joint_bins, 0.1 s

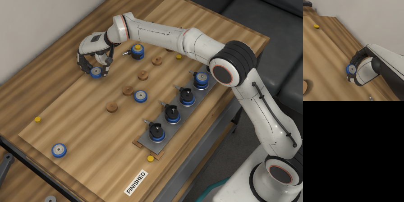R joints -4 39 72 9 41 -42, 827 113 50, 1 -1 -100, 92 39 0, 42, tips 22 35 177, 33 97 178, 9 98 178, -14 58 84, -30 58 76. Torso joints 379. Base. Camera 5 650 1190, 40 -41 -82, -72 -69 -1

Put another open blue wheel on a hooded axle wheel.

131 117 141 133 128 121 50 128 128 128 128 128 128 128 128 128 128 128 128 128 128 128 128 128 128 128
